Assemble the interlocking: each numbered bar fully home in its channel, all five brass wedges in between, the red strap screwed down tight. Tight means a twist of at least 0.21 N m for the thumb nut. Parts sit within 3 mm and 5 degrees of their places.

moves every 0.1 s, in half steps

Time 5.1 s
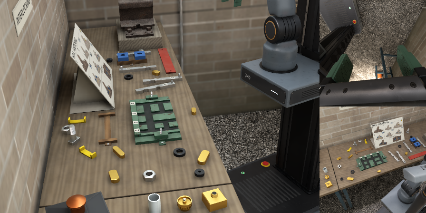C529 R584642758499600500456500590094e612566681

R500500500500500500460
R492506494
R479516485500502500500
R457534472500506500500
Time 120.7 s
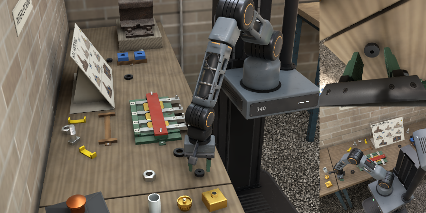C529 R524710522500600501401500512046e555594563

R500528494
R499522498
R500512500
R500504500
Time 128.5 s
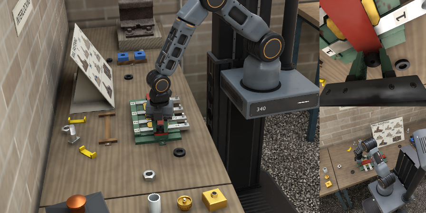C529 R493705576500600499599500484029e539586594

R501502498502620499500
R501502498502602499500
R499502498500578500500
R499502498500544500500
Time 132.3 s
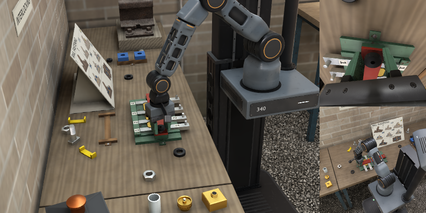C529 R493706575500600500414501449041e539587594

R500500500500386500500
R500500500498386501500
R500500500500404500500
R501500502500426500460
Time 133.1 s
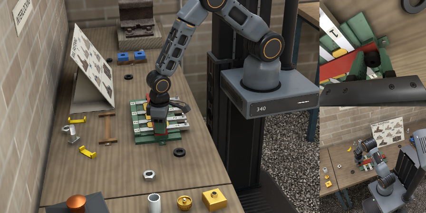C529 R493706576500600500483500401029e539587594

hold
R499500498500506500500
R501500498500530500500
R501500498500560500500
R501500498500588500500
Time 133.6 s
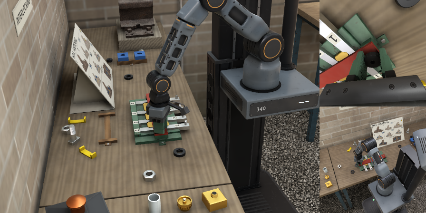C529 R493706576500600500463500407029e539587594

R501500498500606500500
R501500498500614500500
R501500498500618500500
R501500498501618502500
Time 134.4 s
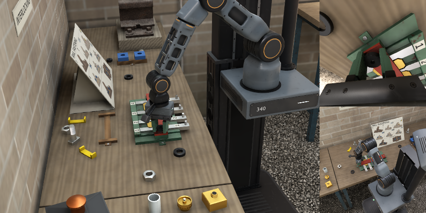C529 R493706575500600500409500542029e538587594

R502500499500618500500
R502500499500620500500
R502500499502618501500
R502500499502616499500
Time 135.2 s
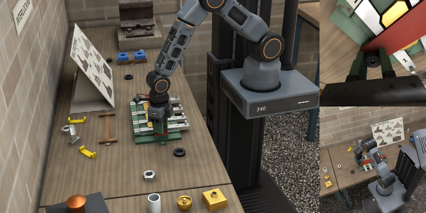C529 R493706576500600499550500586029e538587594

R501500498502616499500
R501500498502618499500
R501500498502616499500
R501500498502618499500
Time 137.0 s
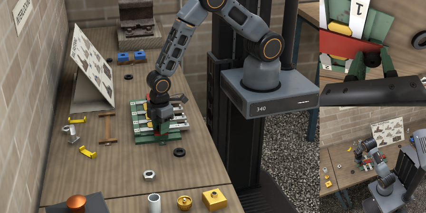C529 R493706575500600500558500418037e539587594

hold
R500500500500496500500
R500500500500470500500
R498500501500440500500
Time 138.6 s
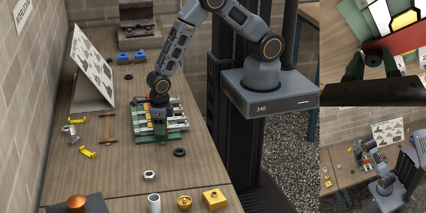C529 R493706575500600500517500599041e538587594

R500500500499386498500
R500500500499384498500
R500500500500384500500
R500500500500384500500
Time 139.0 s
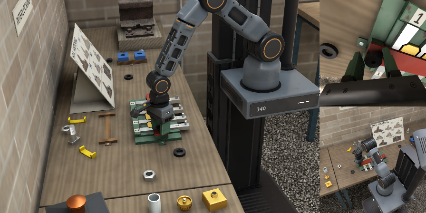C529 R493706575500600500439500579041e538587594

R500498500500384500500
R500500500499384498500
R500500500499384498500
R500500500500386500500
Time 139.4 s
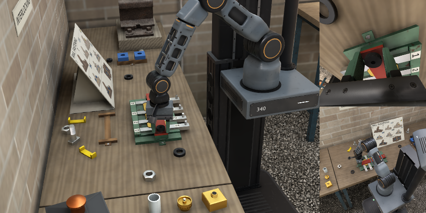C529 R493706575501600500400501497041e538587594

R500500500498386501500
R500500500500384500500
R500500500500386500500
R500500500500386500500
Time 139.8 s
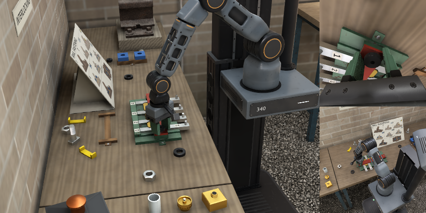C529 R493706575500600500427500432041e538587594

R500500500500404500500
R500500500500428500460
R500500500500460500500
hold
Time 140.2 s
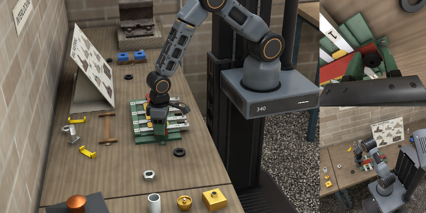C529 R493706575500600500482500402041e538587594

hold
hold
hold
R501500498500504500500
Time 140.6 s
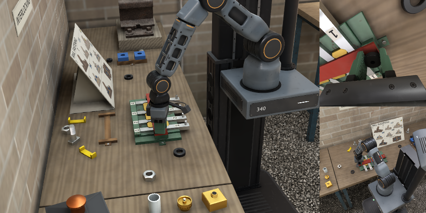C529 R493706576500600500483500402029e538587594

R501500498500530500500
R501500498500560500500
R501500498500590500500
R501500498500608500500
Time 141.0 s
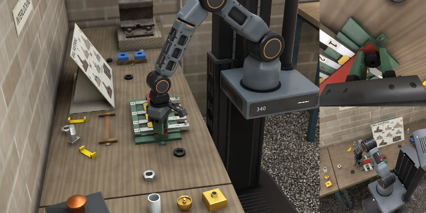C529 R493706576500600500448500415029e538587594

R501500498500616500500
R501500498500616500500
R501500498500618500500
R501500498500618500500
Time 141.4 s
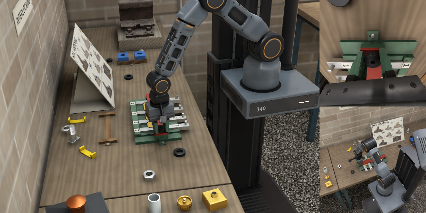C529 R493706576500600500402500481029e538587594

R501500498500616500500
R501500498500618500500
R502500499500616500500
R502500499502616499500
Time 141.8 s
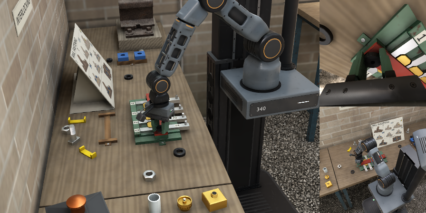C529 R493706576500600500414500551029e538587594

R502500499502618499500
R502500499502620499500
R502500499500618500500
R502500499502618501500
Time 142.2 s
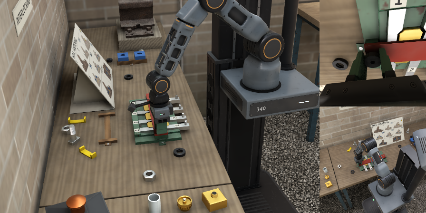C529 R493706576500600499490501600029e538587594

R501500498502616499500
R501500498502616499500
R501500498502616499500
R501500498502616499500
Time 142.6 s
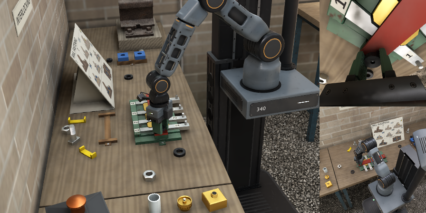C529 R493706576500600499567500574029e538587594

R501500498502616499500
R501500498502616499500
R501500498502616499500
R501500498502618499500
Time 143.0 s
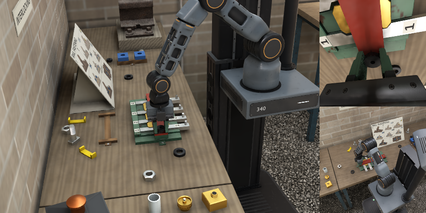C529 R493706576500600499599500511029e538587594

R501500498502618499500
R501500498502614499500
R501500498502596499500
R501500498502574499500
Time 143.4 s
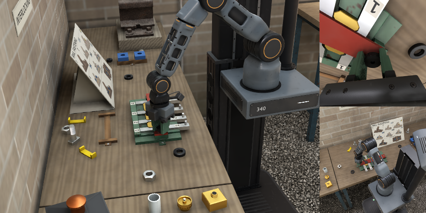C529 R493706576500600500572500431029e538587594

R501500498500542500500
R501500498500518500500
hold
hold
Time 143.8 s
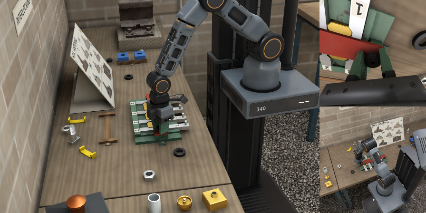C529 R493706576500600500557500418029e538587594

R501500498500500500512
hold
hold
hold
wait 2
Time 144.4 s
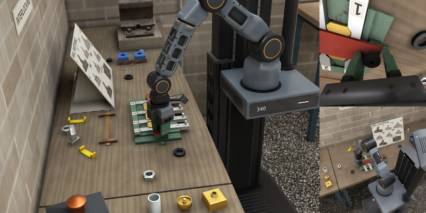C529 R493706575500600500557500418041e538587594

R500500500500494500500
R500500500500470500500
R500500500500440500500
R500500500500412500500
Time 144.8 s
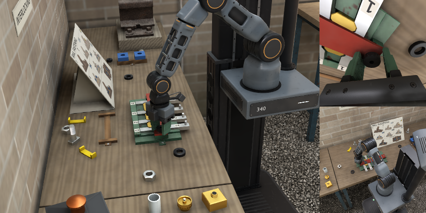C529 R493706575500600500579500438041e538587594

R500500500500392500500
R500500500499384498500
R500500500499382498500
R500500500500386500500
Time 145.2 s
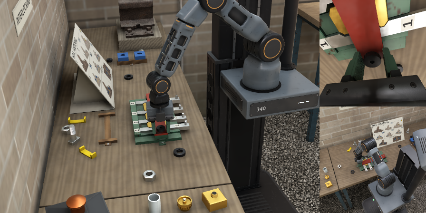C529 R493706575500600500600500505041e538587594

R500498500500382500500
R500498500500382500500
R500500500500382500500
R500500500500384500500
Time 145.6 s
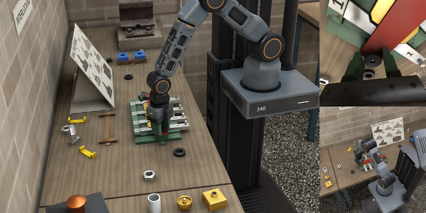C529 R493706575500600500562500578041e538587594

R500500500499384498500
R500500500499384498500
R500500500500384500500
R500500500500382500500
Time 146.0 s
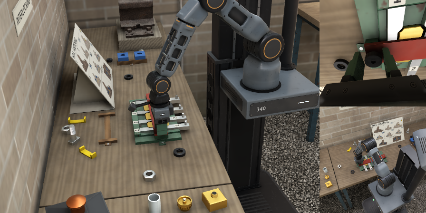C529 R493706575500600500474500596041e538587594

R500500500500384500500
R500500500499384498500
R500500500499384498500
R500500500500384500500
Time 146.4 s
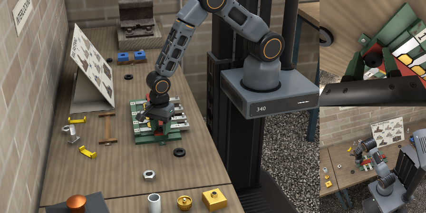C529 R493706575501600500416500554041e538587594

R500500500500384500500
R500500500500384500500
R500500500500386500500
R500500500500402500500
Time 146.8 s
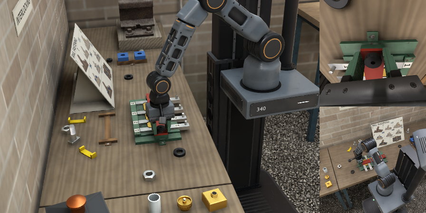C529 R493706575500600500404500474041e538587594

R500498500500426500460
R500500500500460500500
R501500502500486500500
hold
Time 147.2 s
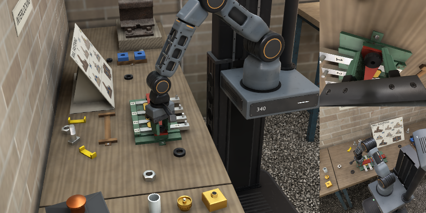C529 R493706575500600500418500443038e538587594

hold
hold
R500500500500504500500
R500500500500530500500
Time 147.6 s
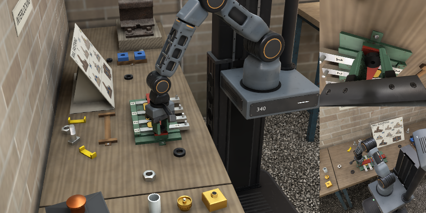C529 R493706575500600500418500443029e538587594

R500500500500560500500
R500500500500590500500
R500500500500608500500
R502500499500614500500
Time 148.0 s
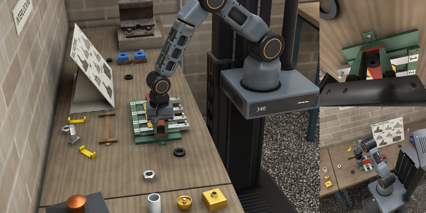C529 R493706575500600500400500508029e538587594

R502500499500616500500
R502500499500618500500
R502500499500616500500
R502500499501616502500
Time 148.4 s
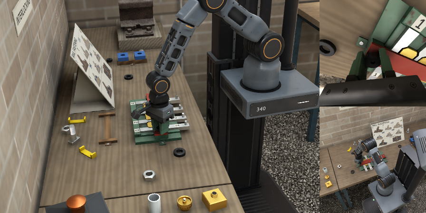C529 R493706575500600500440500580029e538587594

R504500499501616502500
R504500499502616501500
R504500499502616499500
R503500497502616499500
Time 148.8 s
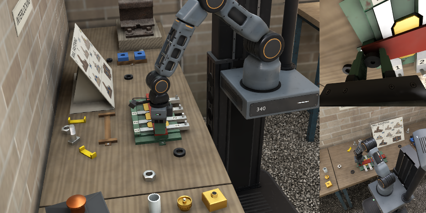C529 R493706576500600500508500600029e538587594

R503500497502618499500
R503500497502618499500
R503500497502616499500
R503500497502616499500
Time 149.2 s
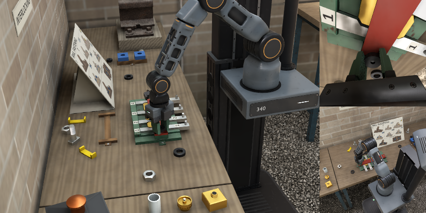C529 R493706576500600499580500560029e538587594

R503500497502618499500
R503500495502618499500
R503500495502616499500
R501500498502616499500
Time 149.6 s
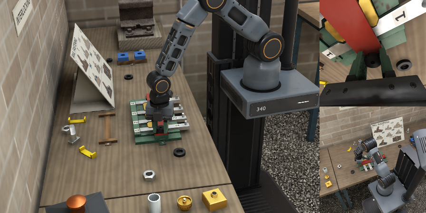C529 R493706576500600500595500470029e538587594

R501500496502614499500
R501500496502596499500
R501500496500574500500
R501500498500540500500
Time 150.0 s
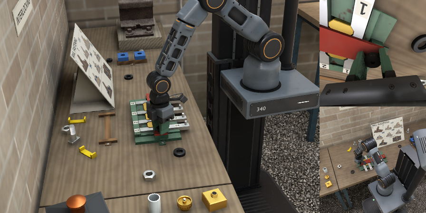C529 R493707576500600500563500422029e538587594

hold
R499500498500502500500
hold
R499500498500500500512
hold
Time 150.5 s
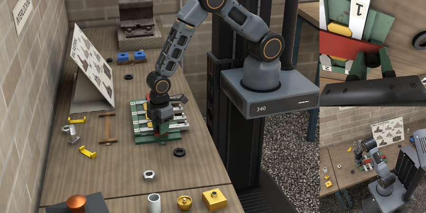C529 R493707576500600500557500418029e538587594

hold
hold
hold
hold
R500500500500494500500
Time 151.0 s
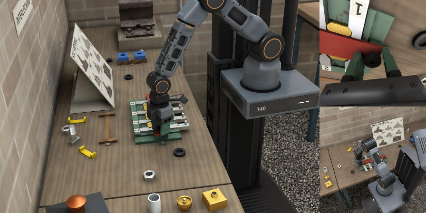C529 R493707575500600500557500418041e538587594

R500500500500470500500
R500500500500440500500
R502500499500410500500
R502500499500392500500
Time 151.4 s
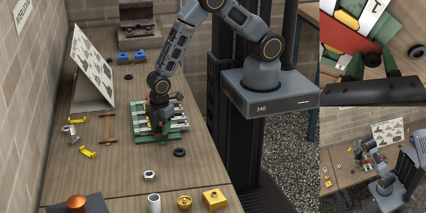C529 R493707576500600500578500438041e538587594

R500500500499384498500
R500500500499382498500
R500500500500384500500
R500500500500384500500
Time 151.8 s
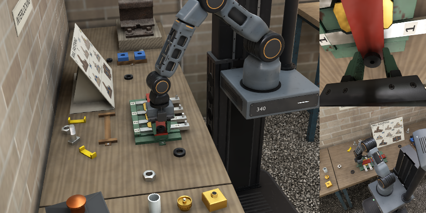C529 R493707575500600500599500516041e538587594

R500500500500384500500
R500500500499384498500
R500498500499384498500
R500500500500384500500
